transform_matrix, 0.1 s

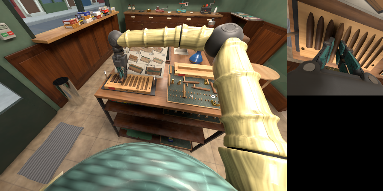R 675 229 79, 0 0 -100, -4 -100 0, 17. Camera 128 10 493, 66 9 -74, 13 -99 0
matrix: 0.999 -0.043 0.001 0.675 -0.043 -0.999 -0.005 0.229 0.001 0.005 -1.000 0.079; gripper: 0.017

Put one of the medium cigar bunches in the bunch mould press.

matrix: 0.999 -0.044 0.001 0.674 -0.044 -0.999 -0.005 0.227 0.001 0.005 -1.000 0.072; gripper: 0.014
